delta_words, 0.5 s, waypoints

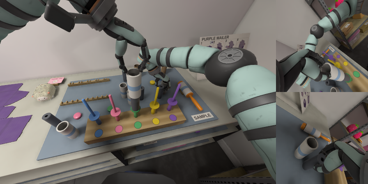R 133 384 390, 0 100 0, 95 0 -31, 30, tips 13 17 104, 18 60 105, 3 60 105. L -14 145 223, -1 100 0, -98 -1 -21, 31, tips 13 -17 105, 18 -60 105, 3 -60 105. Base. Head 3 36. Camera 1304, -1 73 68, 100 1 0

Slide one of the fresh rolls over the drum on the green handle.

R right 0 close 15t500504499i500497499m500498499 L down 6 near 1 close 4t500497500i500500500m500502500 B500500500 E500499
